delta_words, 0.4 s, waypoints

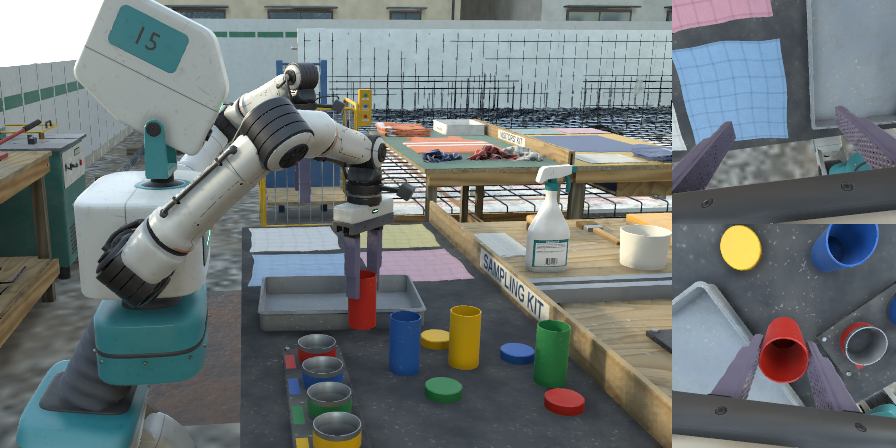R 52 447 1288, 0 100 0, -62 0 -79, 53. L -76 330 1621, 0 100 0, 12 0 -99, 128. Base. Camera 558, 0 24 97, 100 0 0

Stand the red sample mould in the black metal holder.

R left 15 up 24 near 18 tipaway 0 close 3 L right 0 B500500500
